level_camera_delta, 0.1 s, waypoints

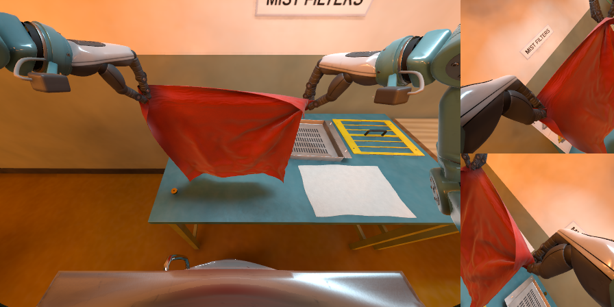R 189 197 328, -14 95 29, -40 -32 86, 0, tips 16 37 125, 20 52 126, 4 49 127. L -196 183 329, 14 95 28, -41 32 -86, 0, tips 15 -39 125, 19 -49 125, 5 -47 125. Base. Head 0 50. Camera 638, 0 77 64, 100 0 0

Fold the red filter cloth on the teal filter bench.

R498538468503500501500t502522492i499487495m501492496 L496523467502500499500t502480492i501513494m499506497 B499501500 E499500
